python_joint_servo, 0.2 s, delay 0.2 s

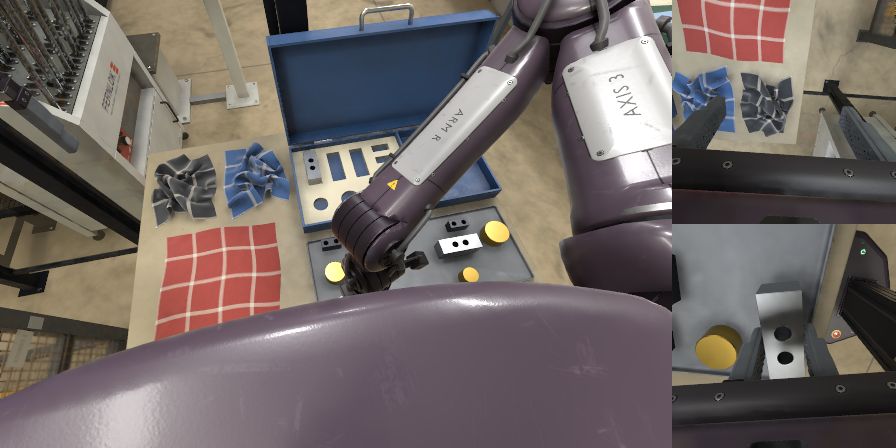R joints 101 16 -127 138 -58 -16 100, 228 -89 57, 0 -1 -100, -97 -23 0, 35. L joints -18 135 28 104 -80 41 126, 445 344 355, 0 0 -100, 0 100 0, 110. Torso joints 765. Base. Head -11 63. Camera 118 -11 635, 44 -9 -89, -20 -98 0
right.servo_j([1.768, 0.280, -2.225, 2.402, -1.014, -0.287, 1.746])
right.gripper.move(0.035)
left.servo_j([-0.319, 2.355, 0.481, 1.817, -1.392, 0.719, 2.206])
left.gripper.move(0.110)
torso.move(0.765)
base.move(0.000, 0.000, 0.000)
head.move(-0.199, 1.101)

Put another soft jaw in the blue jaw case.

right.servo_j([1.916, 0.395, -2.120, 2.439, -1.064, -0.090, 1.828])
right.gripper.move(0.025)
left.servo_j([-0.321, 2.356, 0.481, 1.816, -1.391, 0.718, 2.205])
head.move(-0.198, 1.099)
